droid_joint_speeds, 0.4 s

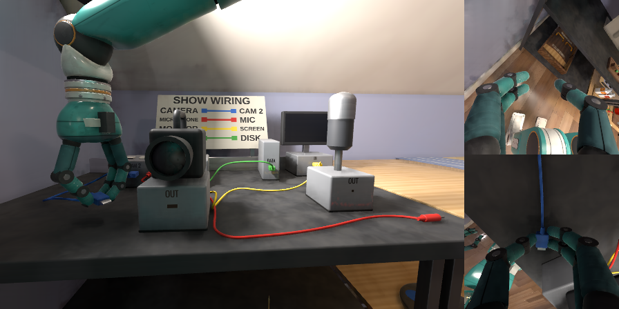R joints 138 25 -110 66 122 -69 105, 568 59 825, 2 1 -100, 71 -70 0, 14, tips 0 -15 144, 12 17 146, -12 15 146. L joints -24 27 -16 128 -6 -25 147, 237 236 547, 68 -18 -72, 23 -87 44, 40, tips 0 29 145, 12 -28 146, -12 -28 146. Torso joints 350. Base. Camera 177 -32 932, 93 -35 -12, -35 -94 0

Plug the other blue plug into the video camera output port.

[0.10, 0.18, 0.06, 0.55, -0.20, 0.13, -0.51, 1.00, 0.000, 0.005, -0.003, 0.000, -0.003, 0.000, 0.000, -0.003, -0.003, 0.00, 0.00, 0.00, -0.03, 0.00, 0.01, 0.00, 0.68, 0.000, 0.000, 0.000, 0.000, 0.000, 0.000, 0.000, 0.000, 0.000, 0.007, 0.000, 0.000, 0.000]
